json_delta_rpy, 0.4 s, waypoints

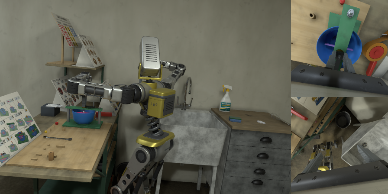R 308 -349 298, 0 0 -100, 0 -100 0, 110. L 469 163 160, 0 0 -100, 60 -80 0, 23. Base. Camera -757 1244 580, 54 -82 -20, -82 -56 9

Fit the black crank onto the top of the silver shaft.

{"right": {"position": {"x": -0.1, "y": -0.1, "z": 0.0}}, "left": {"position": {"x": 0.0, "y": -0.1, "z": 0.0}, "grip": 0.31}, "base": {"forward": 0.1, "left": 0.0, "turn_left": 0.0}}
